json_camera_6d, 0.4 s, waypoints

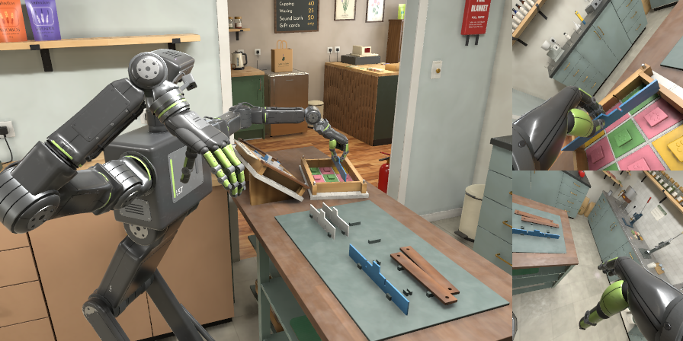R -83 21 754, 3 93 37, 91 12 -38, 96, tips 15 -12 123, 21 106 124, 4 106 125, -13 107 122, -28 104 102. L 349 -50 1703, 8 90 42, -100 7 6, 0, tips 15 -40 124, 24 -54 125, 6 -53 126, -10 -43 56, -22 -42 51. Base. Camera 687, -3 -93 -36
{"right": {"position": [-0.083, 0.021, 0.754], "rotation": [0.403, -0.345, 0.848, 0.915, 0.125, -0.384], "gripper": 0.096, "thumb": [0.015, -0.012, 0.123], "index": [0.021, 0.106, 0.124], "middle": [0.004, 0.106, 0.125], "ring": [-0.013, 0.107, 0.122], "little": [-0.028, 0.104, 0.102]}, "left": {"position": [0.349, -0.050, 1.703], "rotation": [-0.025, 0.423, -0.906, -0.996, 0.066, 0.059], "gripper": 0.000, "thumb": [0.015, -0.040, 0.124], "index": [0.024, -0.054, 0.125], "middle": [0.006, -0.053, 0.126], "ring": [-0.010, -0.043, 0.056], "little": [-0.022, -0.042, 0.051]}, "base": [0.000, 0.000, 0.000]}

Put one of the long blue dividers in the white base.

{"right": {"position": [-0.084, 0.021, 0.754], "rotation": [0.403, -0.345, 0.847, 0.915, 0.125, -0.384], "gripper": 0.096, "thumb": [0.015, -0.012, 0.123], "index": [0.021, 0.106, 0.124], "middle": [0.004, 0.106, 0.125], "ring": [-0.013, 0.107, 0.122], "little": [-0.028, 0.104, 0.102]}, "left": {"position": [0.350, -0.046, 1.703], "rotation": [-0.025, 0.410, -0.912, -0.996, 0.070, 0.058], "gripper": 0.000, "thumb": [0.015, -0.061, 0.115], "index": [0.021, -0.044, 0.121], "middle": [0.005, -0.042, 0.120], "ring": [-0.010, -0.043, 0.056], "little": [-0.021, -0.042, 0.051]}, "base": [0.000, 0.000, 0.000]}
